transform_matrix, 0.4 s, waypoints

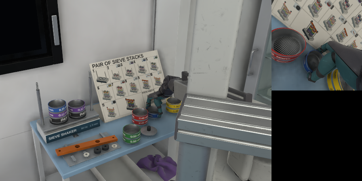R 632 447 27, 1 0 -100, 64 77 0, 81, tips 15 -1 122, 24 95 122, 6 95 123, -8 31 78, -18 32 70. Base. Camera -677 154 814, 86 26 -45, 30 -96 2
matrix: -0.769 0.639 0.005 0.632 0.639 0.769 -0.001 0.447 -0.005 0.003 -1.000 0.027; gripper: 0.081; thumb: 0.015 -0.001 0.122; index: 0.024 0.095 0.122; middle: 0.006 0.095 0.123; ring: -0.008 0.031 0.078; little: -0.018 0.032 0.070
base: 0.000 0.000 0.000

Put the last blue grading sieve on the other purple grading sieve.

matrix: -0.769 0.639 0.005 0.632 0.639 0.769 0.003 0.447 -0.002 0.005 -1.000 0.037; gripper: 0.061; thumb: 0.016 0.018 0.122; index: 0.023 0.086 0.123; middle: 0.006 0.086 0.123; ring: -0.008 0.029 0.072; little: -0.015 0.030 0.064
base: 0.000 0.000 -0.001
